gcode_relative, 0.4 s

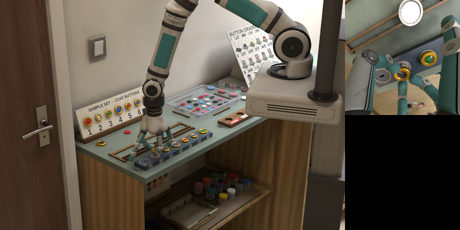R 513 74 40, 1 -1 -100, -96 27 -1, 25, tips 0 -21 132, 98 -32 141, 12 16 132, -12 17 132, -100 -32 139. Base. Camera -89 1738 955, 28 -87 -40, -95 -30 -1

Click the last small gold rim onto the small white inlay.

G91 G1 X-1.3 Y0.4 Z-5.0 A0.3 B-0.2 C0.3 S20.9
M100 (index) 2.6 0.2 -1.6
M100 (little) -0.9 -0.6 -0.6
